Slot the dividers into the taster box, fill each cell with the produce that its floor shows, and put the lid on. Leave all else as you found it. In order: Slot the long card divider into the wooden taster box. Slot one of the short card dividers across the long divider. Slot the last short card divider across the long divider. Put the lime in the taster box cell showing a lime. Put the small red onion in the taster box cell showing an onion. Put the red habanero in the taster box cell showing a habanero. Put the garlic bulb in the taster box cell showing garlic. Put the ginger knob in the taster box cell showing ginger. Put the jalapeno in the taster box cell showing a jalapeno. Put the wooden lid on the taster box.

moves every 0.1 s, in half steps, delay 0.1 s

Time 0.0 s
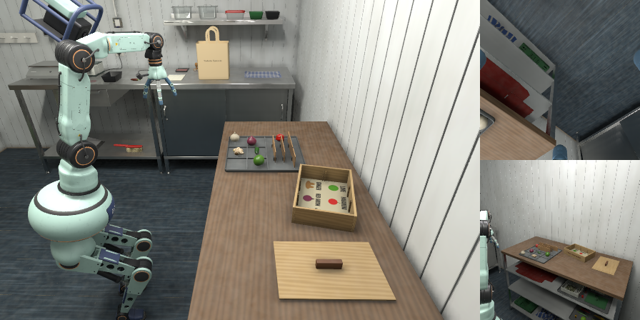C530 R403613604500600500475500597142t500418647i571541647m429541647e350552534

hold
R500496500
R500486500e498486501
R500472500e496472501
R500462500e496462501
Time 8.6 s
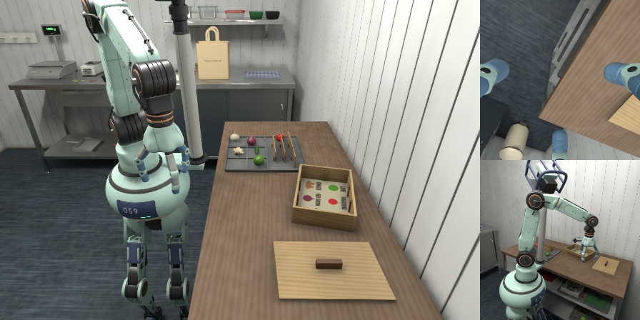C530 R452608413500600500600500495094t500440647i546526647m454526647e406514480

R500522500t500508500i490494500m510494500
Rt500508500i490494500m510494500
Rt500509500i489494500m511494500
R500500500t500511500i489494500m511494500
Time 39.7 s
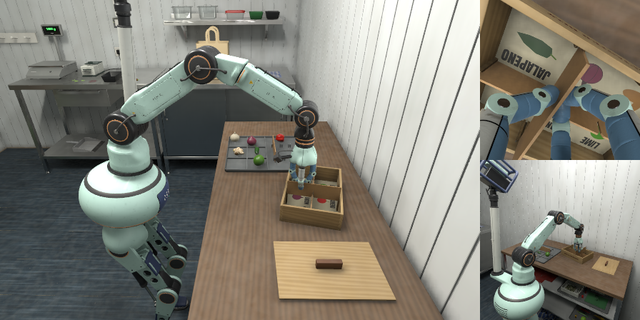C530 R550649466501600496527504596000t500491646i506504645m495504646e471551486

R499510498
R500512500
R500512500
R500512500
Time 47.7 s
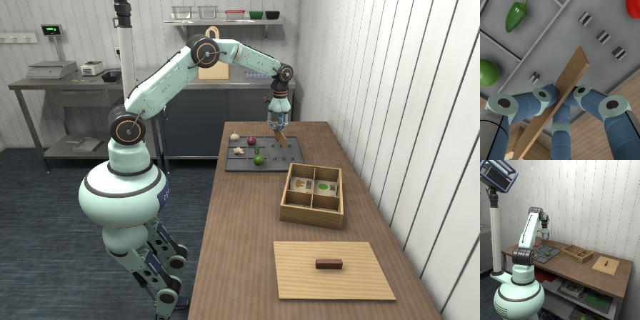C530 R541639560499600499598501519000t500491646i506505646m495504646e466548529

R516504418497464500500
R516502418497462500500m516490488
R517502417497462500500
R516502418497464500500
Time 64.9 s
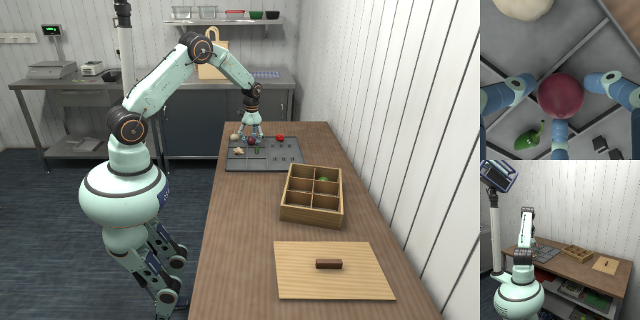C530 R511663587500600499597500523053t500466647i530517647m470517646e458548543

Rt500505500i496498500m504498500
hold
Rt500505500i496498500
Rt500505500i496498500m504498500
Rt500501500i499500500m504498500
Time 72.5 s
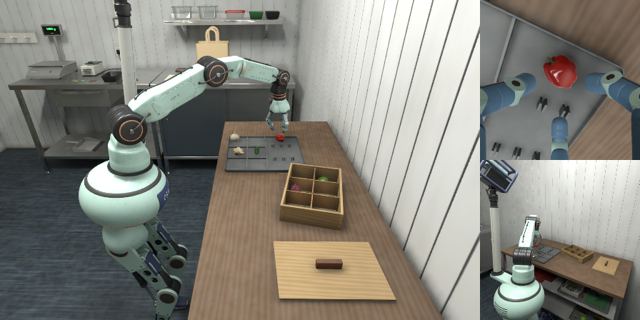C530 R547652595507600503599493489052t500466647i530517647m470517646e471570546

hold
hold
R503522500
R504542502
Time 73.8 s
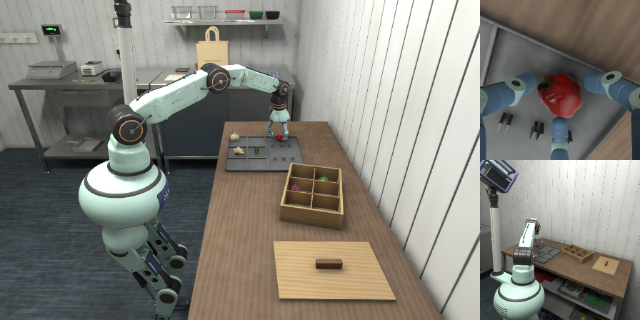C530 R548663596508600504599493489051t500467647i529517647m471516646e473577548

Rt500505500i496498500m504498500
Rt500505500i496498500m504498500
Rt500505500i496497500
Rt500505500i496497500m504498500
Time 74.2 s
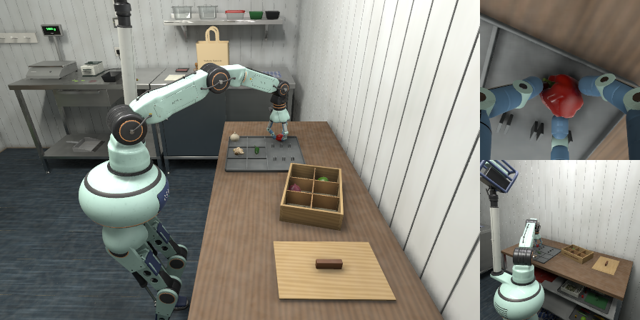C530 R548663596508600504599493489039t500474647i524514647m476514646e473577548

Rt500502499i497498499m503498499
Rt500505497i493496497m507496497
Rt500506497i491495496m508495496
hold
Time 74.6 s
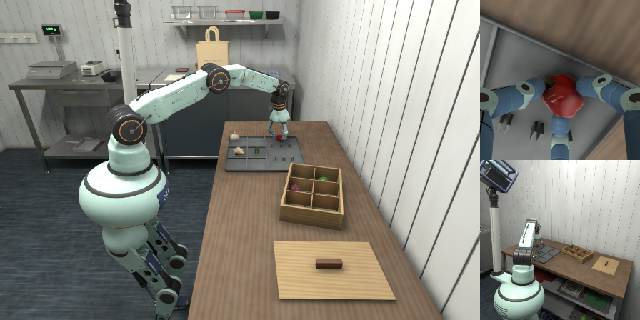C530 R548663596508600504599493489036t500475646i523513647m477513646e473577548

Rm507496497
Ri493496497
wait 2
R500470500
R500438497
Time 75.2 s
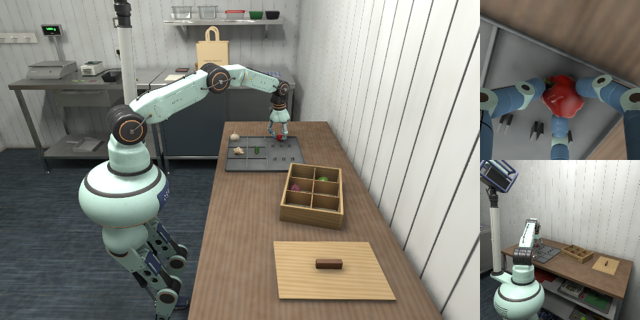C530 R548663596508600504599493489035t500475646i522513646m478513646e473577548

R502418482500498500500
R507420461498496501500
R512444430497494502500
R517474405497490502500
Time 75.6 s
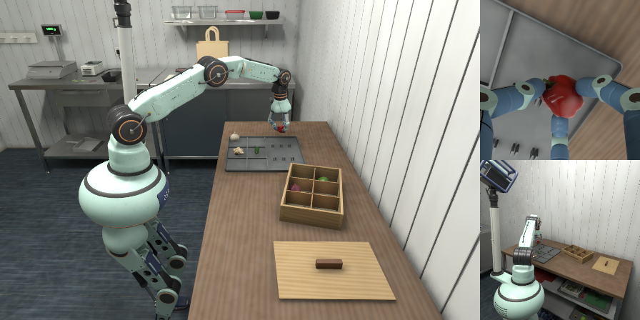C530 R549648592508600504599493490035t500475646i522513646m478513646e472569545

R519494391497490502500
R521500390496490501500
R521502390496488501500
R519500391495488503500
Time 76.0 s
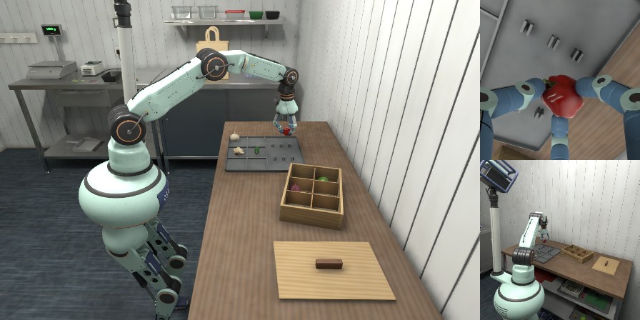C530 R553645570507600502600494498035t500475646i522513646m478513646e472560533

R518500390495490503500
R519500391496490501500
R521500390496490501500
R519502391494490502500
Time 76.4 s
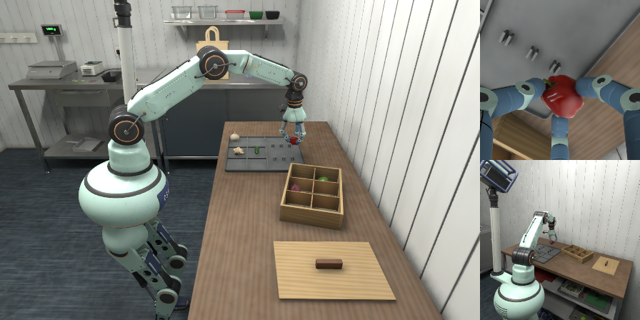C530 R557645546505600500600495507035t500475646i522513646m478513646e474557522

R520502393494488502500
R519500391496488501500
R519500391496490501500
R519500391494490499500
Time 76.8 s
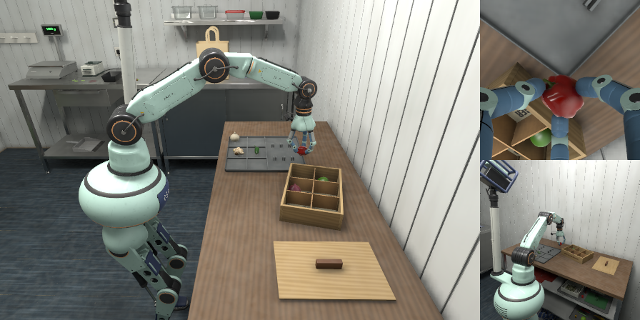C530 R561645526504600497599496514035t500475646i522513646m478513646e476557512

R521502390494490499500
R519500391496490501500
R519500391496490501500
R520500393496488501500
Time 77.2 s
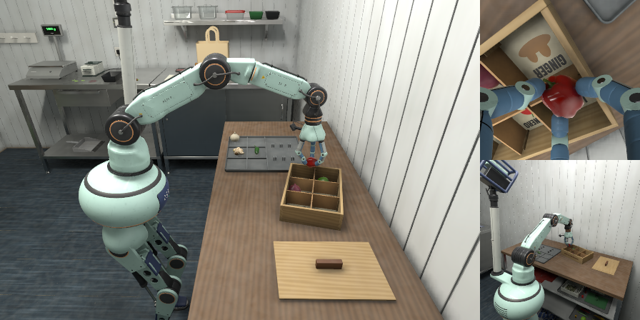C530 R566645499504600494597497523035t500475646i522513646m478513646e479560502

R518500394496488501500
R516502398494490499500
R515502416494494499500
R510500441497496500500
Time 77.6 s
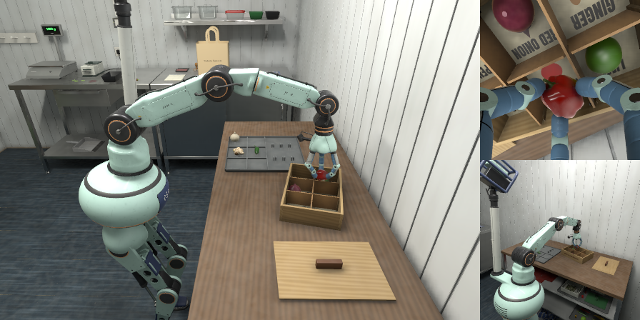C530 R570645476505600492595498531035t500475646i522513646m478513646e482568491

R505500469
hold
hold
hold
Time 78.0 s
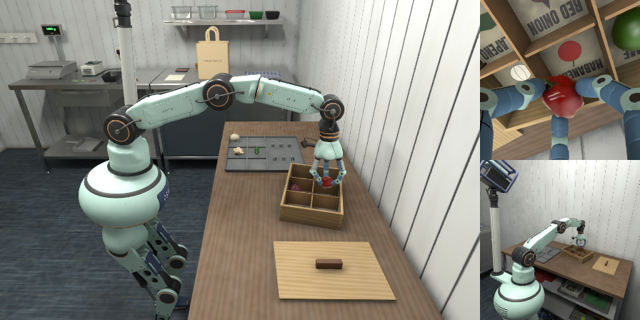C530 R571645467505599491594498533035t500475646i522513646m478513646e483572487

hold
R503518500
R503538500497498500500
R502546499
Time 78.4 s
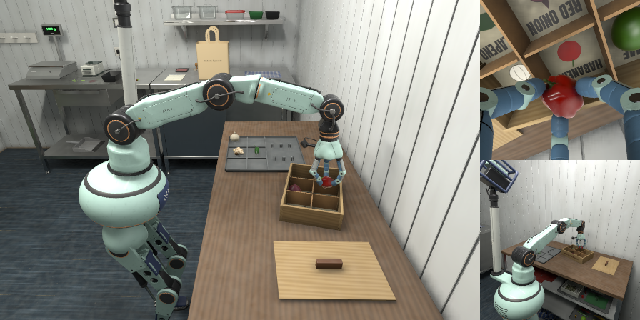C530 R572645468505599490594498533035t500475646i522513646m478513646e483573487

R500542500500500500500
R500534500
R500526500
R500520500
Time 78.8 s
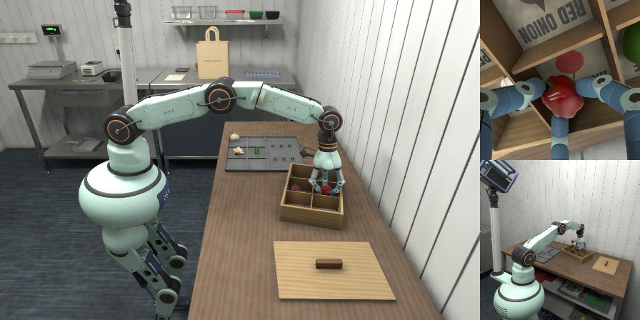C530 R572655468505599490594499533035t500475646i522513646m478513646e484576488

R500518500
hold
hold
hold
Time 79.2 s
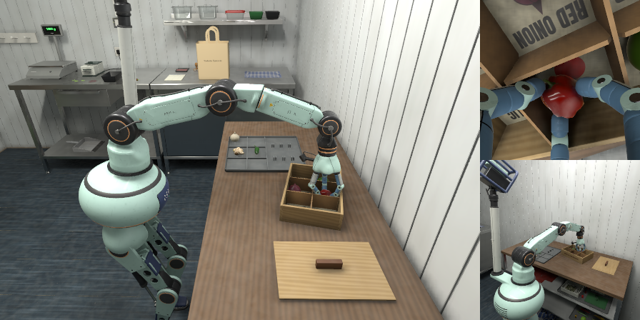C530 R572659468505599490594498533035t500475646i522513646m478513646e485577487

Rt500503499i496498499m503498499
R500494500t500501500i499500500m501500500
R498468501t500498500i502501500m498501500
R494444509t500496500i504502500m497502500
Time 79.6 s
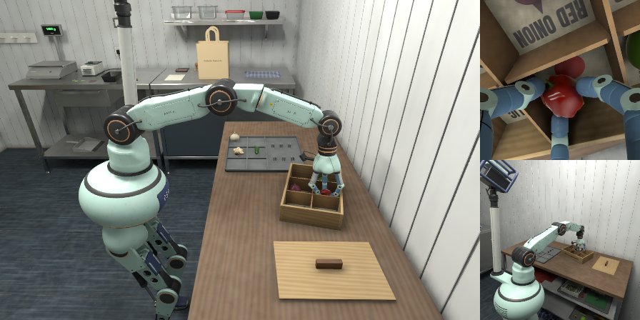C530 R572658468505599490594498533036t500475646i523513647m477513646e485577487

R479440537500498500500
R461452566501496502500t500497500
R448472586501496502500t500497500
R445490592503496500500m499501500
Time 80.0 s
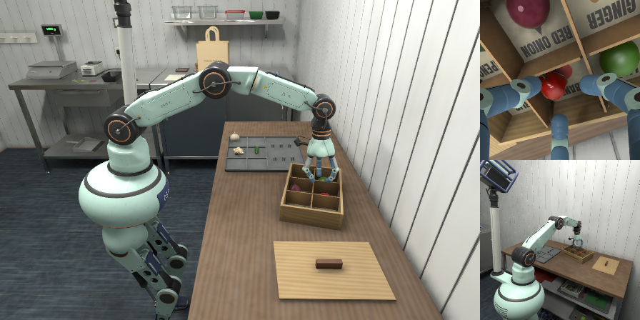C530 R566647477505599490594498535043t500471646i526515647m474515646e480564492

R444500594504494502500
R444500594502494503500
R445500595502496503500
R445500595504496502500
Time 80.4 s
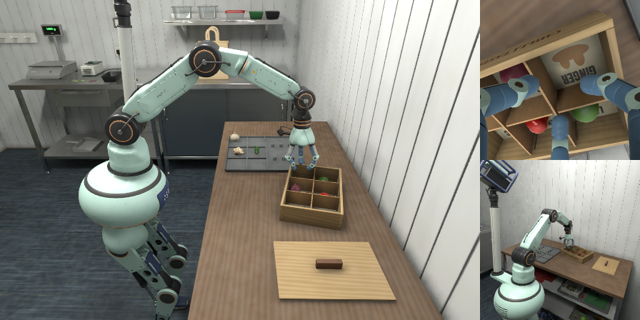C530 R555646495505600492592498538045t500469646i527515647m473516646e472549501

R444500594504494502500
R442500595
R444500594501496502500
R445500592502494503500
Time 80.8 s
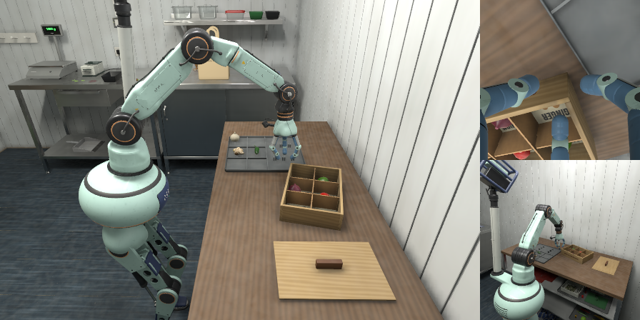C530 R541646518505600493591499541046t500469646i527515647m473516646e464541509

R444500594502494503500
R442500595504494502500
R443500596
R444500594502496503500
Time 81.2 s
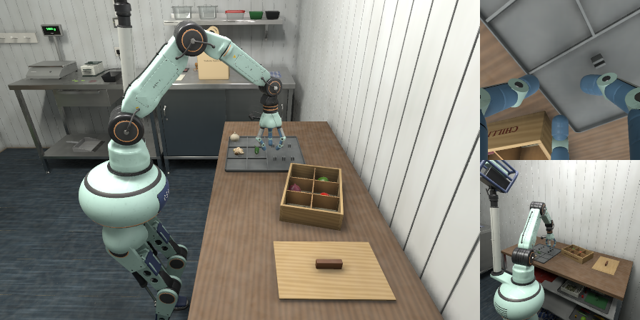C530 R528646539504600495589499546046t500469646i527515647m473516646e458536517

R444500594502494503500
R445500595504494502500
R444500594504496502500
R444500594501496502500
